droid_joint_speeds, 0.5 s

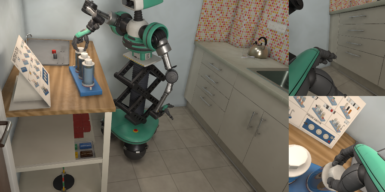R joints 124 11 -100 88 77 -93 101, 548 25 1032, 1 0 -100, 90 -44 1, 30, tips 17 25 124, 23 66 125, 6 74 126, -10 43 56, -22 42 51. L joints -8 32 -40 54 58 -101 -127, -112 350 508, -77 31 -55, 60 63 -48, 96, tips 15 12 123, 21 -106 124, 4 -106 125, -13 -107 122, -28 -104 102. Torso joints 205. Base. Camera 1288 1376 1532, -63 -62 -47, -74 66 12

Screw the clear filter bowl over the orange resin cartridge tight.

[-0.01, -0.08, 0.00, -0.11, 0.03, -0.13, 0.19, 0.84, 0.000, 0.000, 0.000, 0.000, 0.000, 0.000, 0.000, 0.000, 0.000, 0.000, 0.000, 0.000, 0.000, 0.000, 0.000, 0.00, 0.00, 0.00, 0.01, 0.00, 0.00, 0.00, 0.00, 0.000, 0.000, 0.000, 0.000, 0.000, 0.000, 0.000, 0.000, 0.000, 0.000, 0.000, 0.000, 0.000, 0.000, 0.000, 0.000, 0.000, 0.000, 0.000]
